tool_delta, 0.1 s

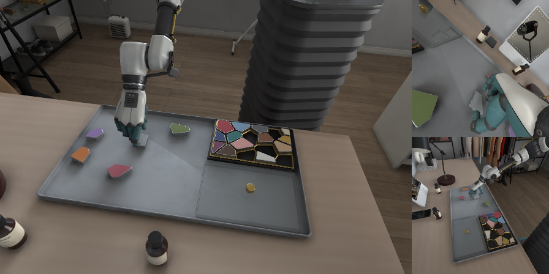R -160 515 517, 0 100 0, -5 0 -100, 33, tips 16 14 110, 15 80 110, 6 44 74, -10 40 66, -22 39 59. Base. Camera 544, 4 70 72, 100 -5 0

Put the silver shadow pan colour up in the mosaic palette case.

R499501503500499501499t500500500i500501500m500500500r500500500l500500500
